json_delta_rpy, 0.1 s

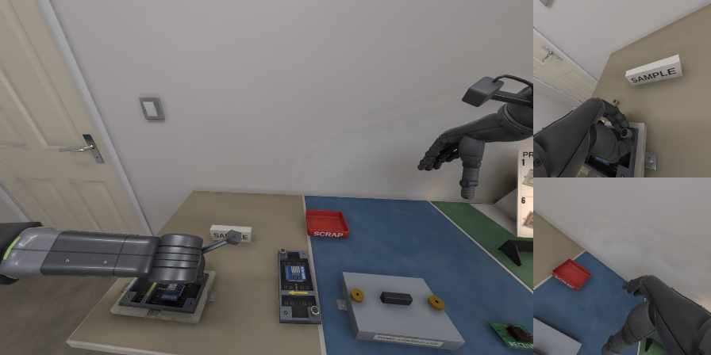R 535 -326 310, 0 0 -100, 100 0 0, 96, tips 15 -12 123, 21 106 124, 4 106 125, -13 107 122, -28 104 102. L 447 222 46, 1 -1 -100, -82 -57 -1, 20, tips 15 -29 124, 23 -64 126, 6 -64 125, -10 -40 66, -22 -39 60. Base. Camera 167 9 499, 87 9 -48, 10 -100 -2

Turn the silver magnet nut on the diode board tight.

{"left": {"rotation": {"roll": -0.1, "pitch": 0.1, "yaw": 11.3}}}
